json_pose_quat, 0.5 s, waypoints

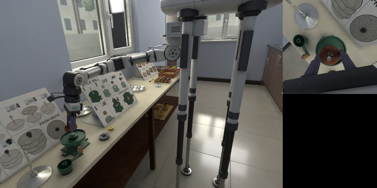R 533 613 126, 10 22 -97, 90 -44 -1, 55. Base. Camera -82 1015 515, 45 -82 -36, -88 -46 -6
{"arm": {"position": [0.533, 0.613, 0.126], "rotation": [0.068, -0.843, -0.524, -0.103], "gripper": 0.055}, "base": [0.000, 0.000, 0.000]}

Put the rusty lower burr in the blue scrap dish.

{"arm": {"position": [0.548, 0.599, 0.221], "gripper": 0.045}}
